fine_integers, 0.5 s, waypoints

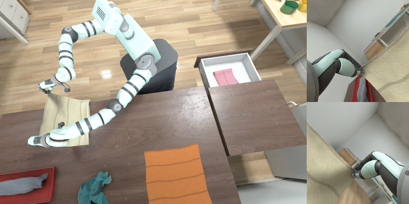R 712 32 1011, 53 -14 -83, 81 -22 55, 0, tips 11 32 106, 14 41 105, 3 41 106. L 837 298 1013, 50 -24 -83, -75 36 -55, 0, tips 13 -34 105, 14 -42 105, 4 -38 105. Base. Camera 360 721 1756, -18 -35 -92, -84 54 -4
71178,3223,101103,20913,16036,4821,0,1052,3156,10551,1439,4082,10482,258,4131,10596,83728,29776,101255,-14631,23211,-6966,0,1295,-3386,10483,1432,-4159,10507,394,-3835,10541,0,0,0

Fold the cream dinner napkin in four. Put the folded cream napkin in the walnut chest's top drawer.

71107,3202,101983,20898,16004,4878,0,1459,5104,9833,1612,3056,10067,374,3495,10279,83611,29781,102108,-14648,23066,-7002,0,1436,-4923,9903,1612,-3066,10065,416,-3327,10249,14,17,-4
